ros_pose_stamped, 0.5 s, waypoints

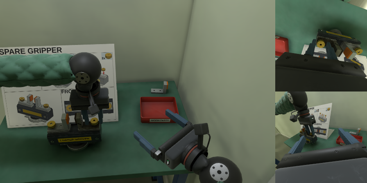R 552 -246 1076, 66 75 -7, 75 -66 4, 110. L 608 -45 993, 0 0 -100, -25 97 0, 34. Camera 160 -253 1539, 74 10 -66, 15 -99 2
right_pose: {position: {x: 0.5517, y: -0.2465, z: 1.0759}, orientation: {x: -0.660, y: -0.317, z: -0.627, w: 0.268}}
right_gripper: {position: 0.1100}
left_pose: {position: {x: 0.6078, y: -0.0453, z: 0.9927}, orientation: {x: -0.128, y: 0.992, z: 0.001, w: 0.000}}
left_gripper: {position: 0.0342}

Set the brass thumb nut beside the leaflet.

right_pose: {position: {x: 0.5515, y: -0.2466, z: 1.0764}, orientation: {x: -0.660, y: -0.317, z: -0.627, w: 0.267}}
left_pose: {position: {x: 0.6081, y: -0.0454, z: 0.9935}, orientation: {x: 0.426, y: 0.905, z: 0.003, w: 0.000}}
